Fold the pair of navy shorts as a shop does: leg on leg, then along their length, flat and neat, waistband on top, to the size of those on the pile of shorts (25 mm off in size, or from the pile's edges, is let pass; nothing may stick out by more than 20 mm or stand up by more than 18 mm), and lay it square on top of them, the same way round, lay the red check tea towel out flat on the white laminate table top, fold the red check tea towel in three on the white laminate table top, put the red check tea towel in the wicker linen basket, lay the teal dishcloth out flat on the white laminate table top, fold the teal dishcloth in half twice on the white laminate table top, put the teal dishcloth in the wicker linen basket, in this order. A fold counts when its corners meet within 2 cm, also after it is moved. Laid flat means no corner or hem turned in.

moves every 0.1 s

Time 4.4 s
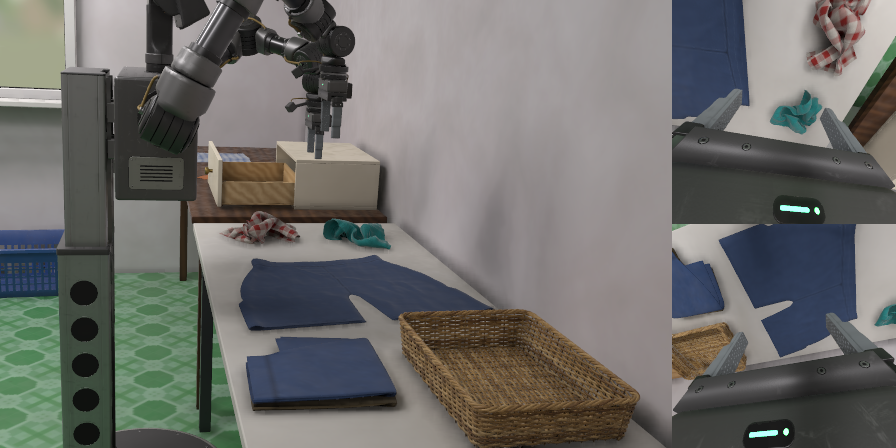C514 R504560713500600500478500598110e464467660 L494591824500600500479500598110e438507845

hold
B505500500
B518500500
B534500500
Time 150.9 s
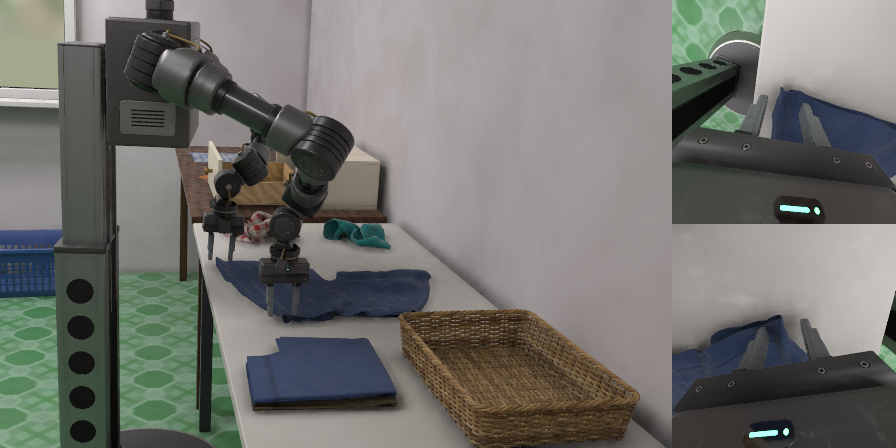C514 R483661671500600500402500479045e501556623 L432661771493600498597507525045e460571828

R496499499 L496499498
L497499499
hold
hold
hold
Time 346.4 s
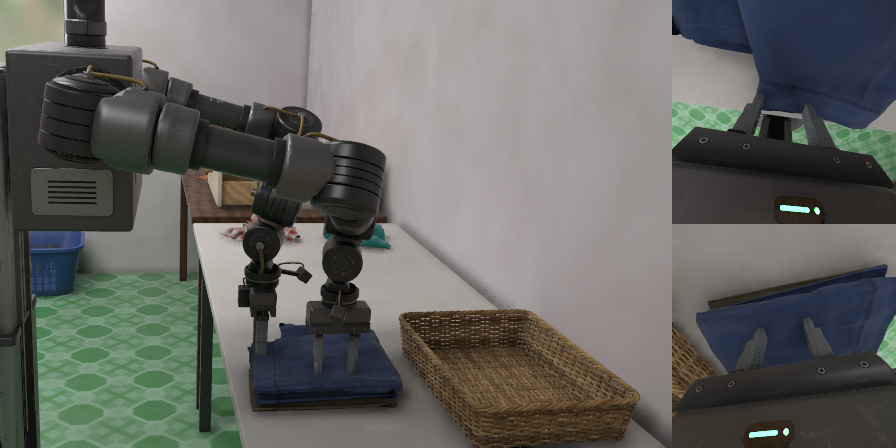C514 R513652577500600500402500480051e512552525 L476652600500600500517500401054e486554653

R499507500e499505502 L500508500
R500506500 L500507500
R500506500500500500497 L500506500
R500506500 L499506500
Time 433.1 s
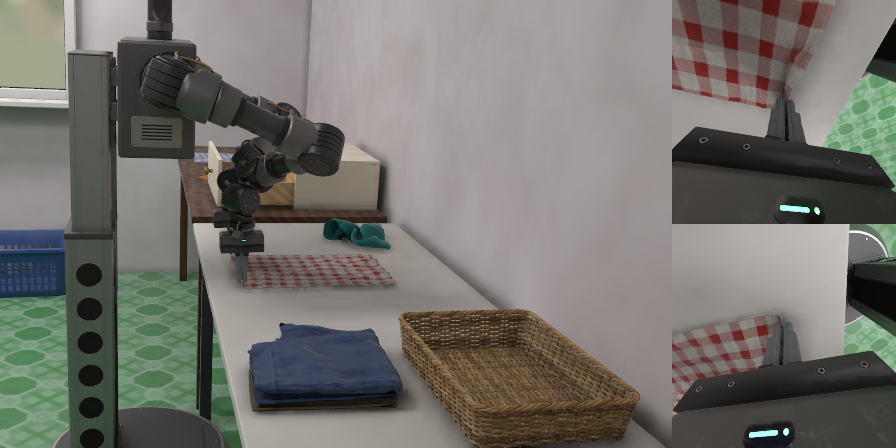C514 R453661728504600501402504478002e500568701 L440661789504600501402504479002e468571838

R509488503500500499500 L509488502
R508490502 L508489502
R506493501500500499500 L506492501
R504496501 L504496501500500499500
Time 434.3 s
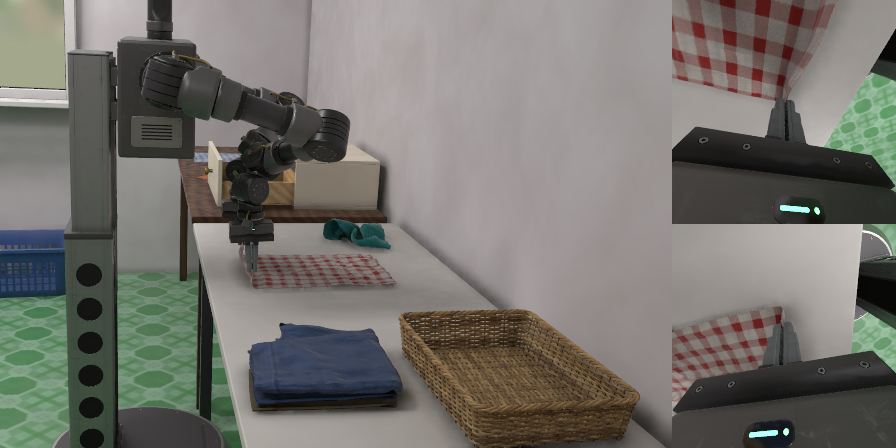C514 R459654729505600501403505478002e503559700 L446654791504600501402505479002e470563839

R508493502 L508493502
R509492502 L508492502
R509492501 L508492502
R509491502 L509491502500500501500e503486506
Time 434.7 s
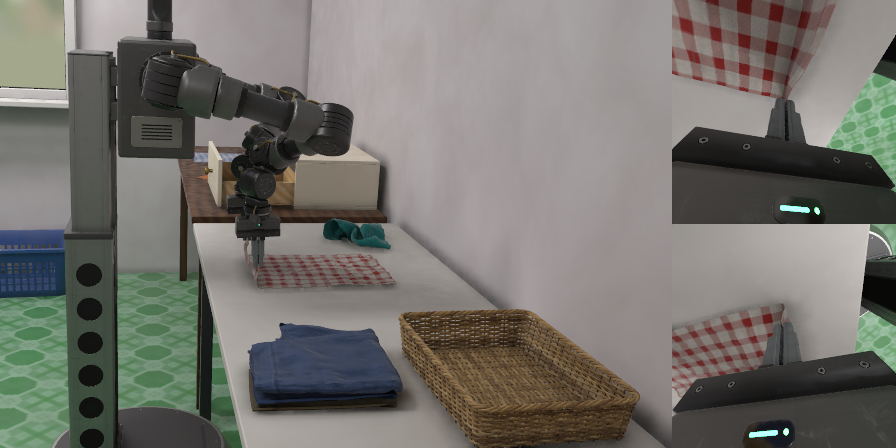C514 R463651730504600501403504478002e505555698 L449651792504600501402504479002e471559841

R510491502 L510491503e502485506
R510491502500500501500 L511491503
R511491502 L511491502
R511490503500500501500 L511490502499500501500
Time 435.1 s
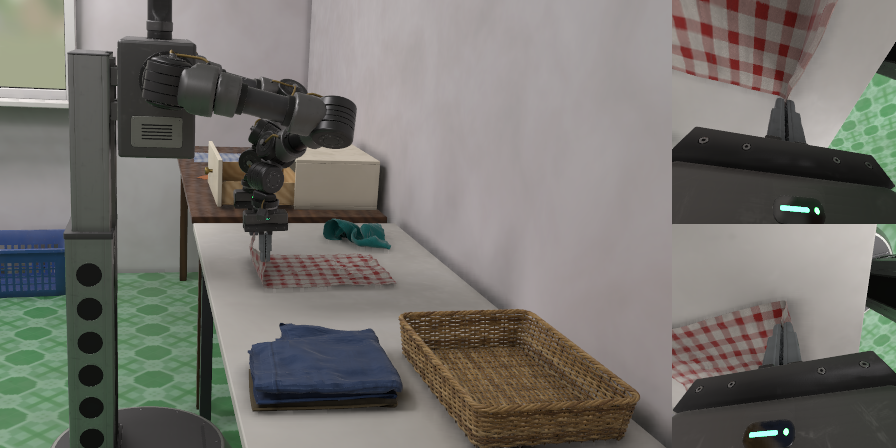C514 R467647731503600501402503478002e506551695 L454647793504600501402504479002e471553843

R512489503499500502500 L511489503499500502500
R512488503499500503500 L511488503499500503500
R512487503 L511487503
R513486503500500502500 L512486503500500502500
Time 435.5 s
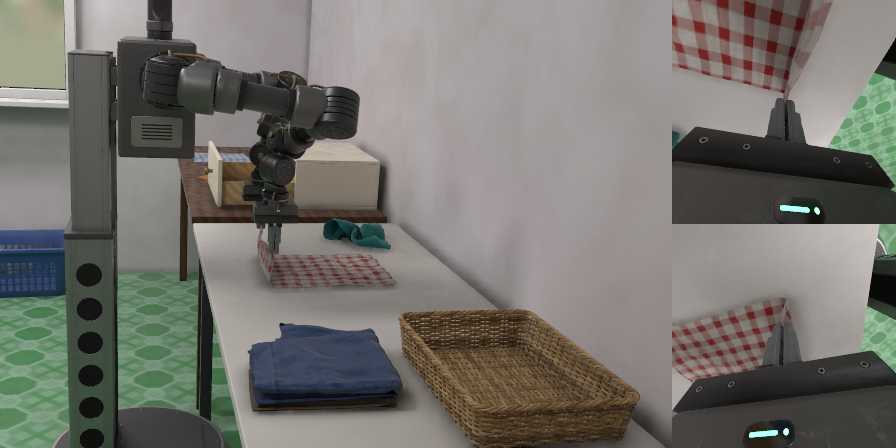C514 R473642732500600500402500478002e508545691 L458642794500600500402500479002e471547847

R512487502499500503500 L513487503500500503500
R513488503499500503500 L513487503499500503500
R513489503e502486495 L513489503499500503500
R513490504500500502500e501488496 L514491503
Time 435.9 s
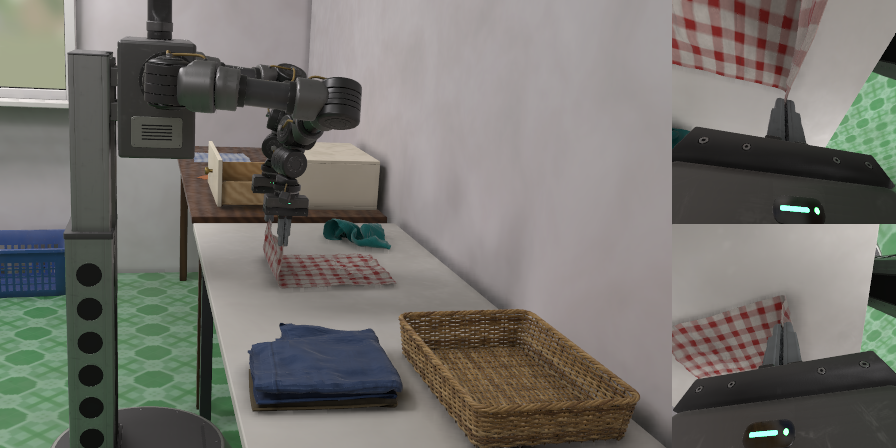C514 R479636733497600499402496478002e509539689 L465636795496600499402496479002e470541850

R514493503499500503500e501491495 L513493503500500502500
R514496503499501504500e501494493 L513495503499500503500
R513499503 L513498503499500503500
R508500502500500502500 L508500502
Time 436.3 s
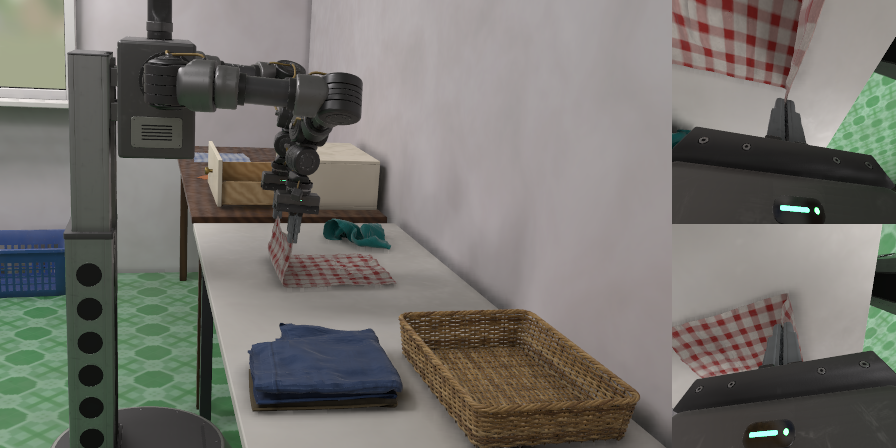C514 R484635735492600498403492479002e509536687 L470635796492600498403492479002e470539851

L502501500500500501500
R500500500500500500500 L500500500
hold
hold
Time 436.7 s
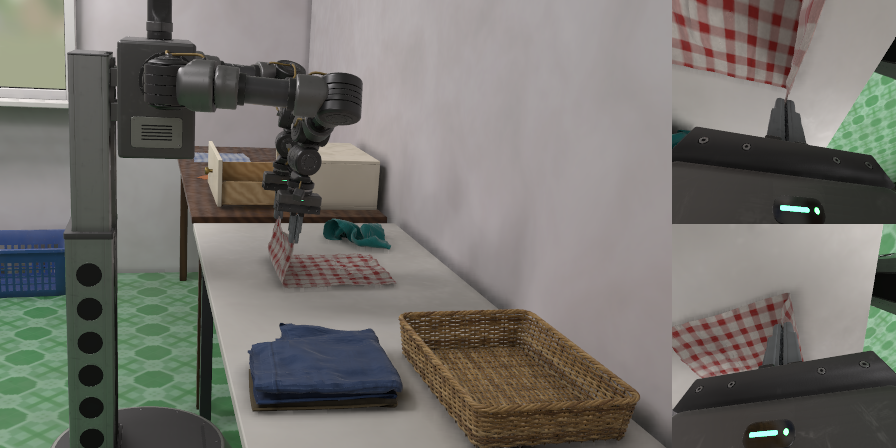C514 R485635735492600498403491479002e509537686 L470635796492600498403491479002e470539851

R503502501500500501500 L503502501500500501500
R508504502499500503500 L508505502499500502500
R513507502499500504500 L512508502499500504500
R514510503499500504500 L514510503499500504500
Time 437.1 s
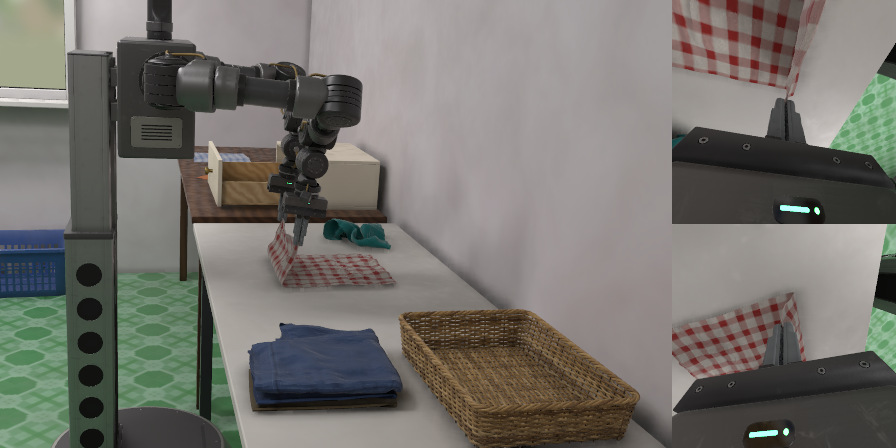C514 R489637735487599497403487479002e509538686 L474637797487599497403487479002e470540851

R514512503499500503500 L514511503499500504500
R513512504499500503500 L513512503499500503500
R513513503500500503500 L513513503499500503500
R513513503500500504500 L513514504499500503500
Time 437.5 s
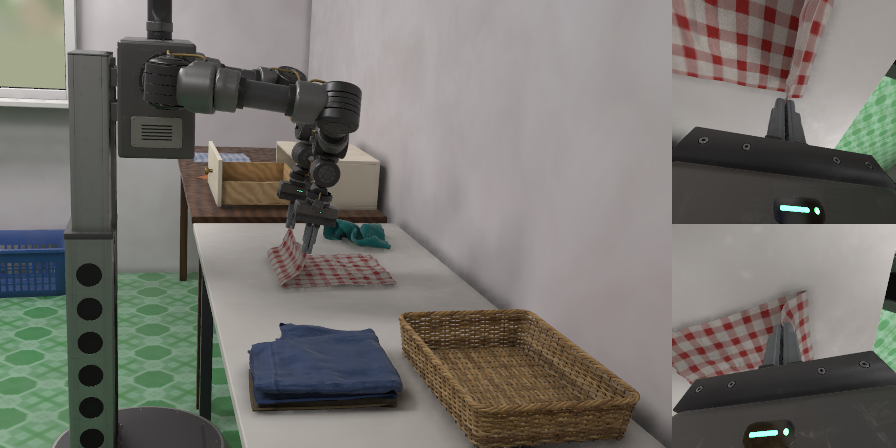C514 R494643737482598496404482479002e509541688 L480643798482598496404482479002e470543849

R513513503499500504500 L513513503499500504500
R513513503499500503500 L512512503499500504500
R512511503499500503500 L512511503500500503500
R512510503499500503500 L511511503500500502500
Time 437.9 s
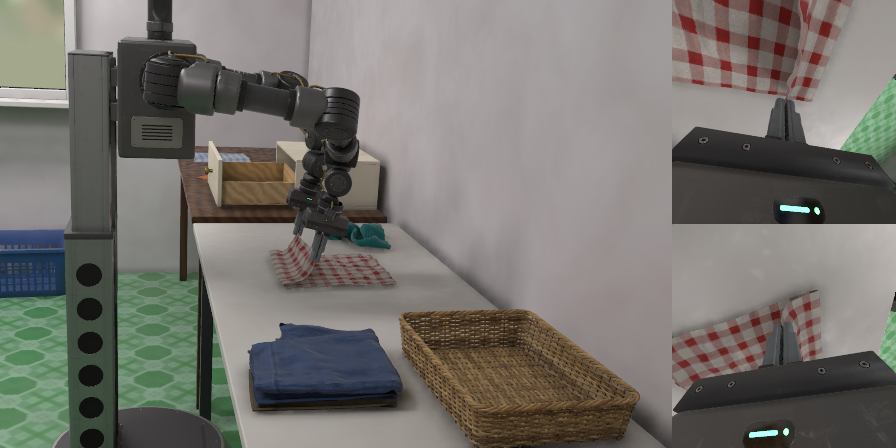C514 R500648738477597495405476479002e508545691 L485648800477597495405476479002e472547846

R511510503499500503500 L511510502499500503500
R511511502500500503500 L511510502499500503500
R511510502500500502500 L511510503500500503500
R510510503499500502500 L510510503500500502500
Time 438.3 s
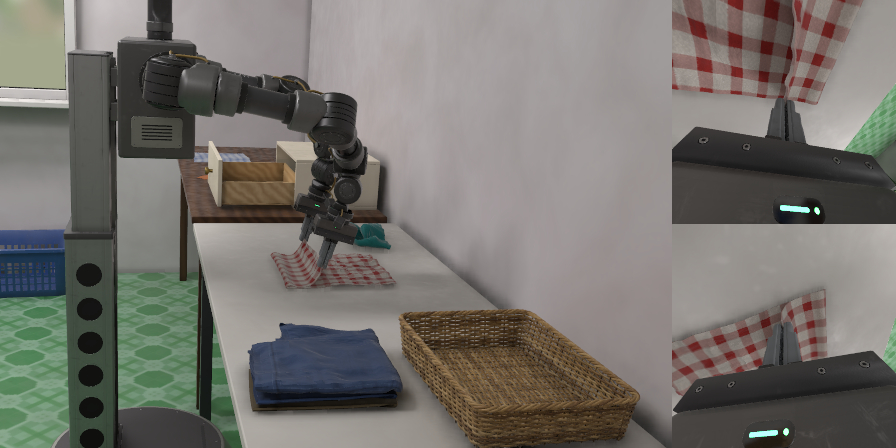C514 R505652739473596494406472479002e507549695 L490652801473596494406472480002e473550841

R509510502499500502500 L509509502500499502500
R509509502499500503500 L509509502499500503500
R510508502 L509509503
R509508502500500502500 L509509502500500502500
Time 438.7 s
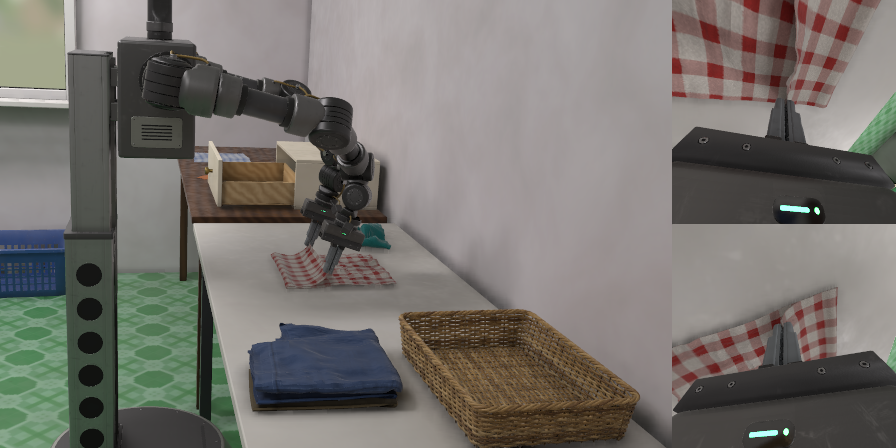C514 R508656740470595493407469479002e505552701 L493656801469595493407469480002e475553835

R508508502500500502500 L508508502500500502500
R508507502499500502500 L507507501500500502500
R508507502 L507507502
R507507502500500501500 L507507502499500501500
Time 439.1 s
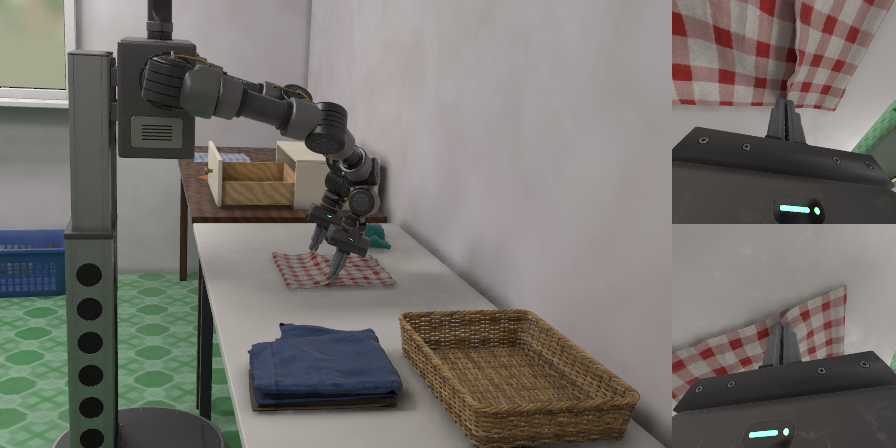C514 R512659741467594492408466480002e502556708 L497659802467594493408466480002e476556829

R507506501500500501500 L507506502499500502500
R506505501500500501500 L506505501
R504504501500500501500 L504504501
hold
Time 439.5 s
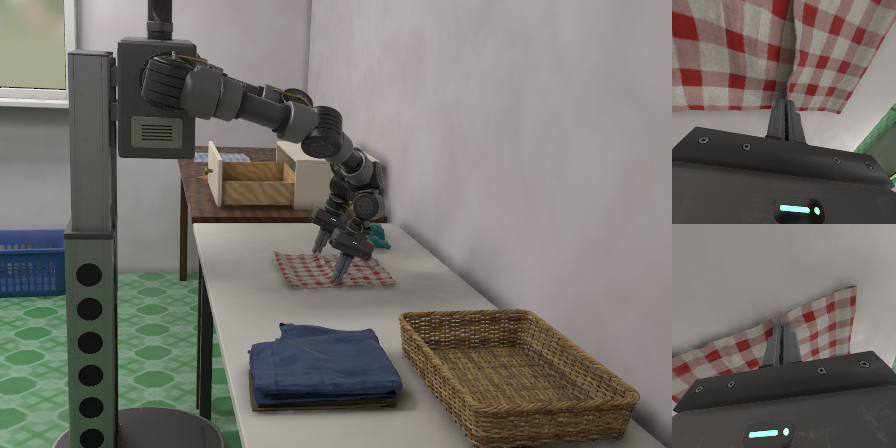C514 R514662741465593493409464480002e499559712 L499662803465593492409464480002e476558824

hold
hold
hold
R503502501500500498510 L502501500501500499510
R505504501501500496515 L505503501501500496515
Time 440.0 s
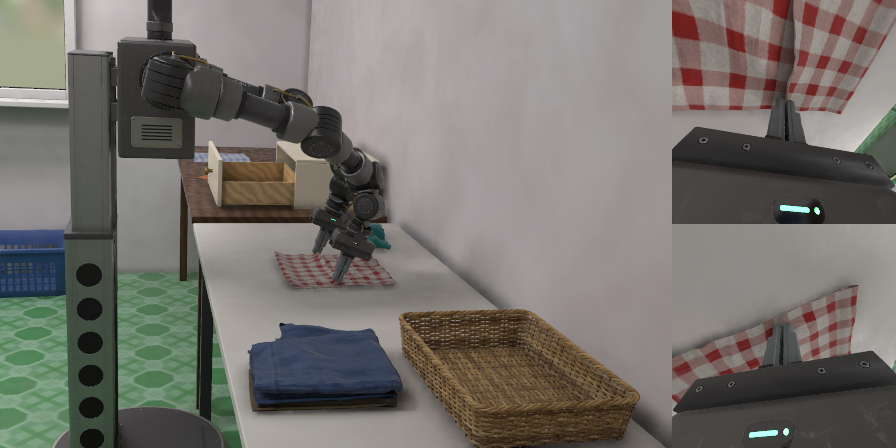C514 R515662741466594492408465480004e499559713 L500662803466594493408465480002e476559824

R505504501502500493500 L506504501502500493500
R506502501502500490505 L506502502502500490508
R507501502502500489500 L507501501502500488500
R508501502503500489500 L508501502502500488500
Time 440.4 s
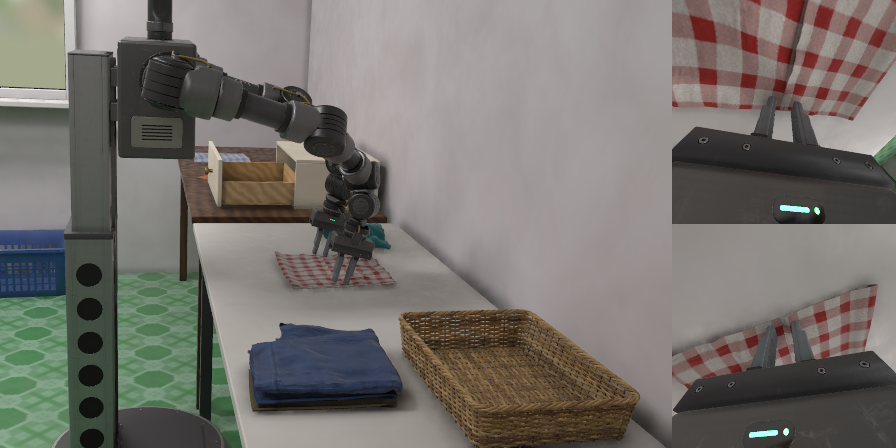C514 R517663742479598495405478479022e502558706 L503663803479598495405478479022e475557831

R509501502503500488500 L508501502503500488500
R510500503503500488500 L509500502503500489500
R510500502503500490500 L511500501502500490500
R511499502502500493500 L511500502501500493500
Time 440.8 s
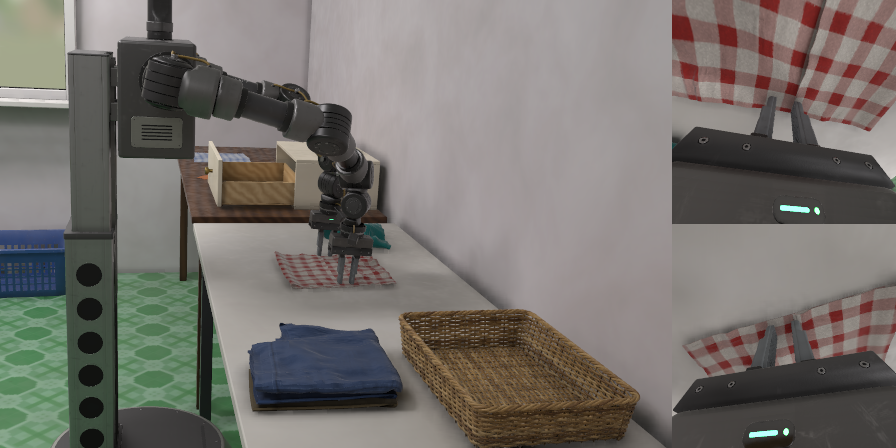C514 R521663743495600499403495478022e504556700 L507663804495600499402495479022e474556836

R512499503501500495500 L511499503501500495500
R511498503501500497504 L511498503501500497504
R511495503 L511495503
R511491502500500500509 L511490502500500499509
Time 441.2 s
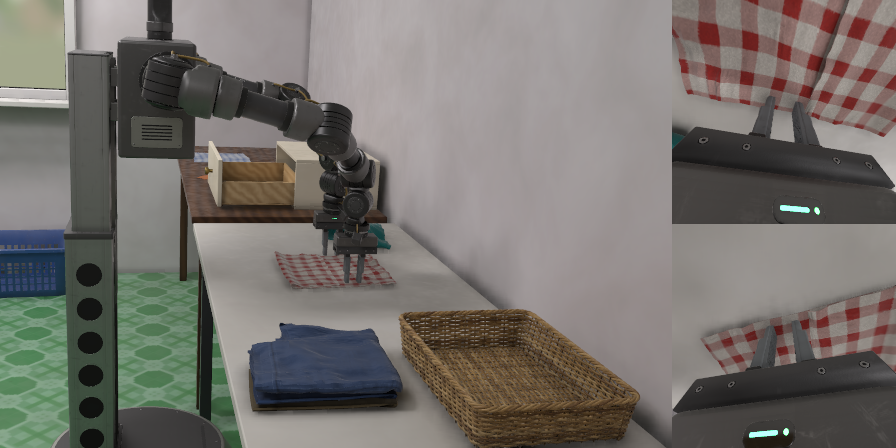C514 R526663744500600500402500478023e504555700 L511663805499600500402499479025e474555836

R510484502 L510484502
R510479502500500500505 L510479503500500500505
R510476503 L509477503
R508478502 L508478502
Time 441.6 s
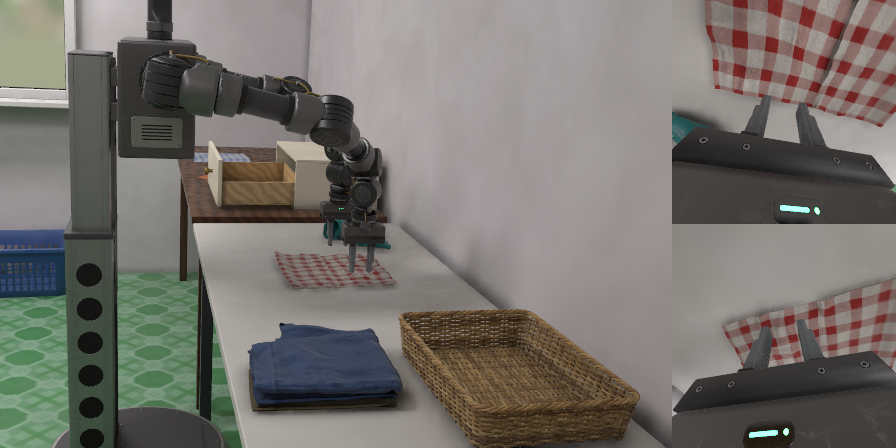C514 R531654745500600500402500478036e505550701 L516654806500600500402500479036e475549836

R505487501 L505486501
R501495500
hold
hold
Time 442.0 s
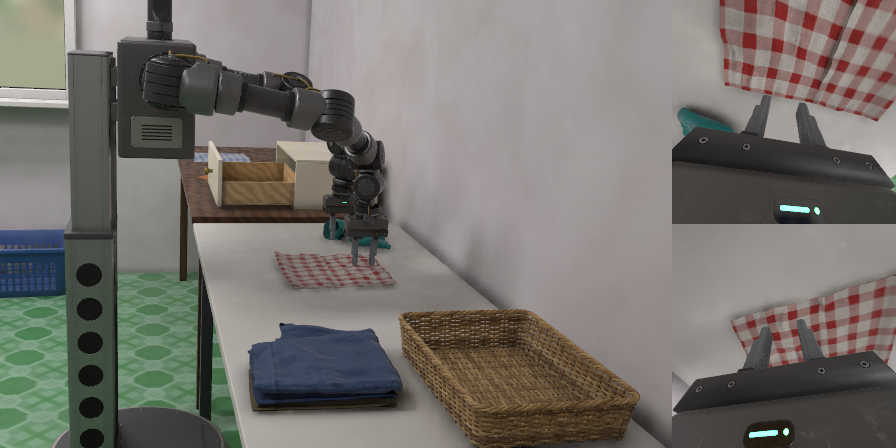C514 R532651745500600500402500478036e506548701 L517651807500600500402500479036e475547836

R500500500 B501500500
B509500500
B524500500
B537500500
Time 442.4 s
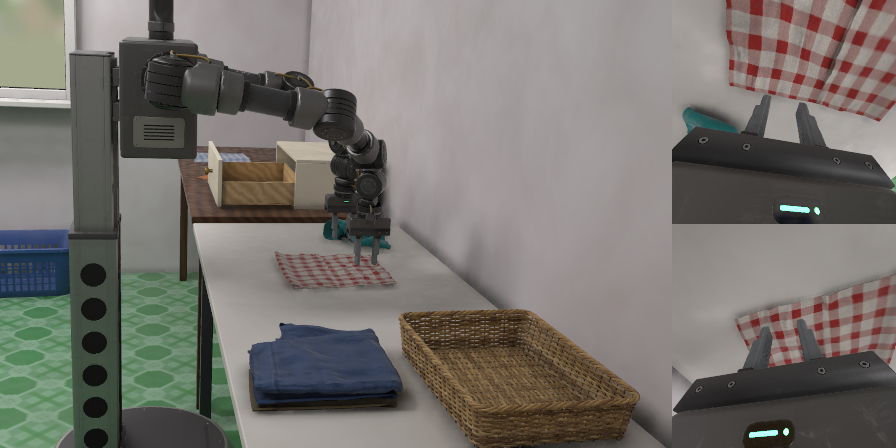C514 R535650746500600500402500478036e510548702 L520650807501600500402501479036e480547837

B541500500
B535500500
B521500500
hold
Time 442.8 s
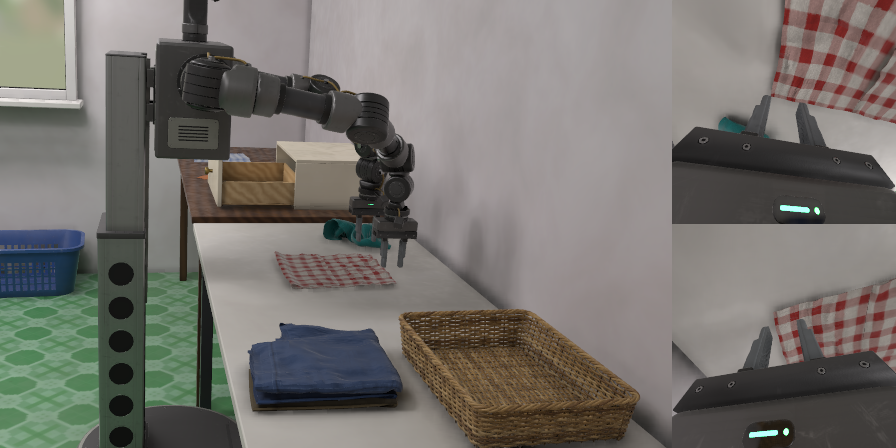C514 R553652750498600500402498478036e524548705 L538652811499600500402499479036e494547840

hold
hold
L491496498
hold
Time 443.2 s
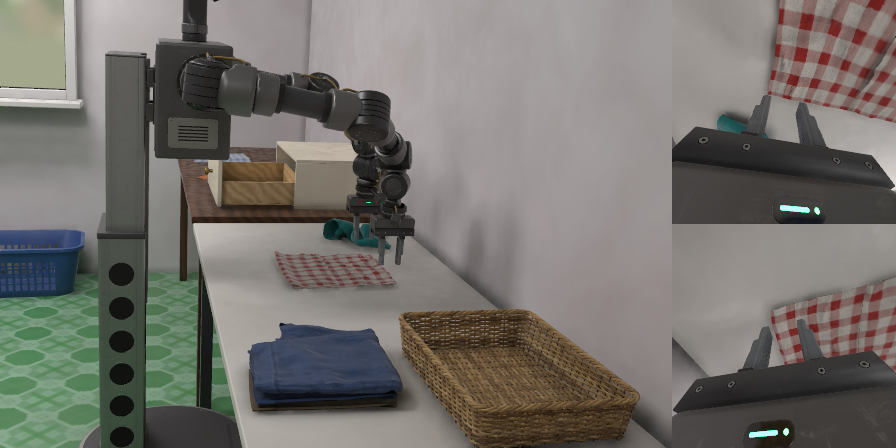C514 R549650749500600500402500478036e524547703 L534650810501600500402501479036e493546842

hold
hold
hold
hold
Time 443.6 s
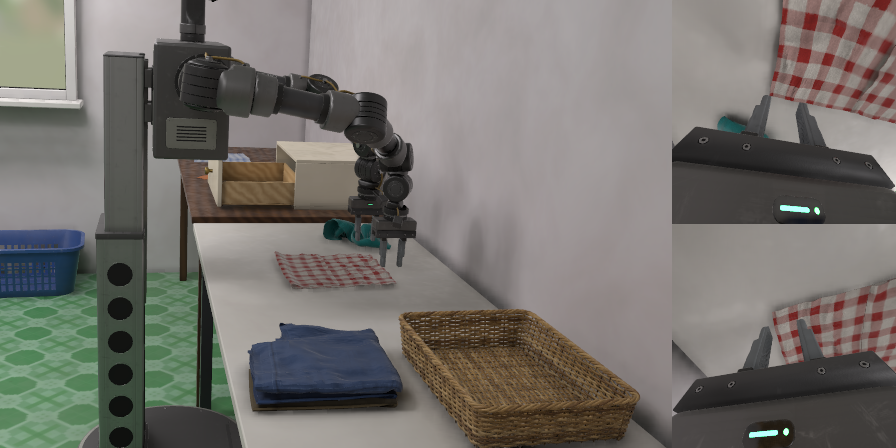C514 R551652749499600500402499478036e524548705 L536651811500600500402500479036e494547840

hold
hold
R501501500
hold
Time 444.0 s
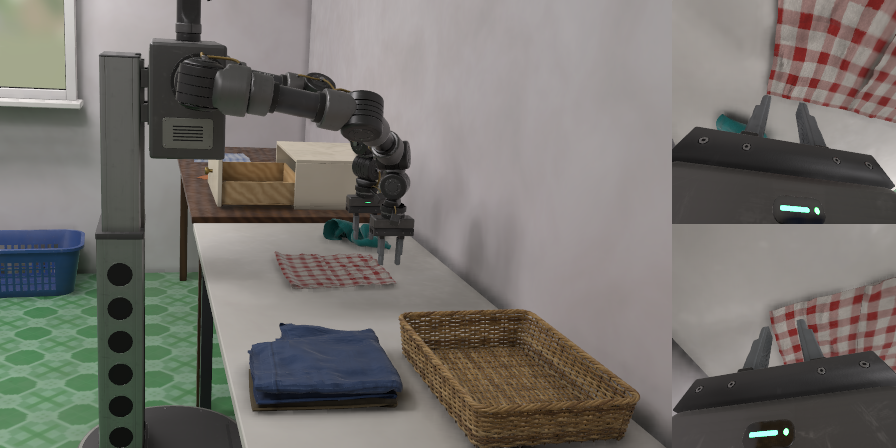C514 R550651749500600500402500478036e524548705 L535650810500600500402500479036e493547840

hold
L499499500
R499499500 L499499500
R502502501 L502502500
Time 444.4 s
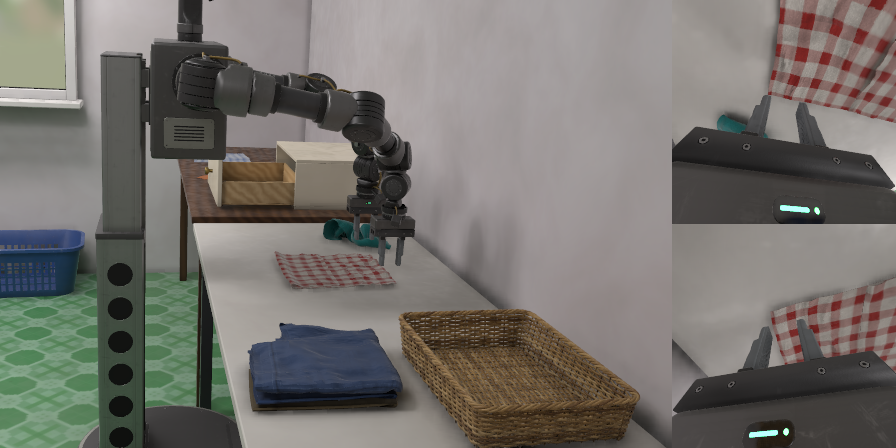C514 R550651749500600500402500478036e524548705 L535651811500600500402500479036e493547840

R504506502 L505506500
R506509503 L508509500
R508510504 L510511501500500500497
R508510505 L510511501
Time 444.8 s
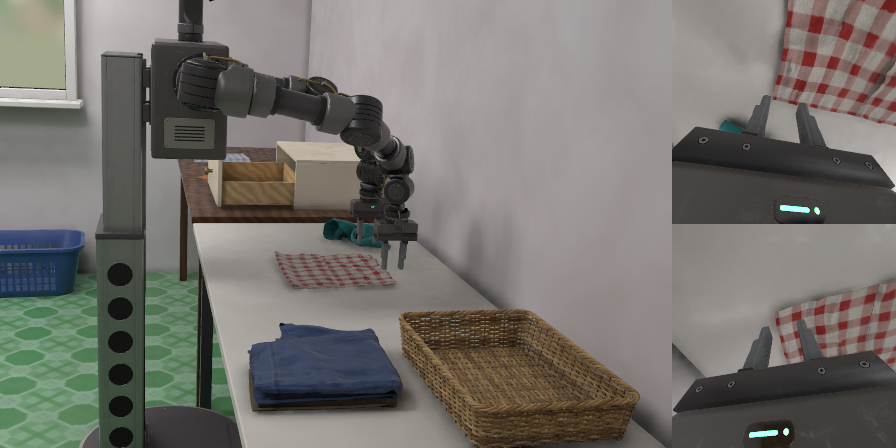C514 R553654750499600500402499478036e522551709 L538654811500600500402500479036e494550836

R508510504 L510511501500500500497
R507510504 L509509500
R506507503500501499500 L507507500
R503504502 L505504500500499499500
